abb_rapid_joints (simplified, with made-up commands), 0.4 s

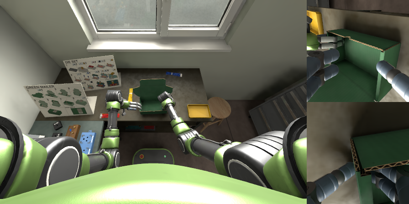R joints -19 11 69 -32 -88 -67, 520 -118 770, 8 13 -99, -2 99 13, 4, tips 0 -10 142, 12 10 145, -12 11 146. L joints 3 -2 103 7 -95 -92, 467 126 899, 7 -73 -68, 6 68 -73, 49, tips 0 34 146, 12 -32 147, -12 -33 147. Torso joints 713. Base. Head 0 62. Camera 97 0 1700, 47 0 -88, 0 -100 0
T_ROB_R: MoveAbsJ [-18.8,11.5,68.9,-32.0,-87.6,-67.1], v10, fine, tool0;
T_ROB_R: g_MoveTo 3.6;
T_ROB_R: Set_thumb [0.0,-10.4,142.5];
T_ROB_R: Set_index [11.5,10.0,145.2];
T_ROB_R: Set_middle [-11.5,10.7,145.5];
T_ROB_L: MoveAbsJ [3.1,-2.4,102.6,7.3,-95.0,-91.6], v10, fine, tool0;
T_ROB_L: g_MoveTo 49.3;
T_ROB_L: Set_thumb [0.0,33.8,145.7];
T_ROB_L: Set_index [11.5,-32.4,146.8];
T_ROB_L: Set_middle [-11.5,-32.9,146.7];
Set_torso [713.4];
Set_base [0.0,0.0,0.0];
Set_head [0.0,62.0];

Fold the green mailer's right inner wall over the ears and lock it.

T_ROB_R: MoveAbsJ [-18.3,13.8,65.6,-32.1,-86.7,-66.6], v40, fine, tool0;
T_ROB_R: g_MoveTo 0.0;
T_ROB_R: Set_thumb [0.0,2.4,136.7];
T_ROB_R: Set_index [11.5,-3.9,138.4];
T_ROB_R: Set_middle [-11.5,-3.5,139.3];
T_ROB_L: MoveAbsJ [15.8,2.2,101.0,4.3,-97.5,-105.6], v300, fine, tool0;
T_ROB_L: g_MoveTo 49.7;
T_ROB_L: Set_index [11.5,-32.2,146.4];
T_ROB_L: Set_middle [-11.5,-32.7,146.8];
Set_base [0.1,0.0,0.0];
